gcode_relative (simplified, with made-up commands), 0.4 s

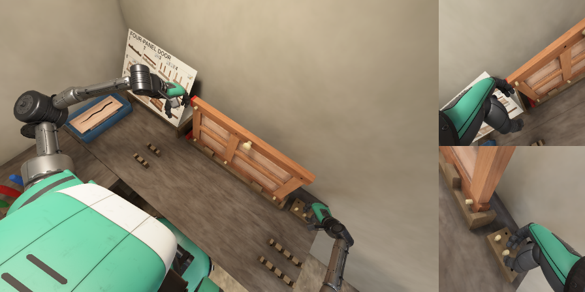R 580 -438 63, -1 1 -100, 87 49 0, 20, tips 15 29 125, 24 63 126, 6 65 126, -10 40 66, -21 39 59. L 471 236 380, -2 0 -100, -100 2 2, 60, tips 15 -9 124, 24 -85 125, 6 -84 125, -10 -40 66, -21 -39 60. Base. Camera 139 -117 964, 45 21 -87, 59 -80 12

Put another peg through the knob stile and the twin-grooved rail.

T1 G91 G1 X-0.4 Y-0.4 Z-10.6 A0.0 B0.3 C0.0 S0.0
T1 M100 (thumb) 0.1 6.1 0.2
T1 M100 (index) 0.1 -7.6 0.1
T1 M100 (middle) 0.0 -7.6 0.3
T2 G91 G1 X0.0 Y0.0 Z0.0 A0.0 B0.0 C0.0 S60.5
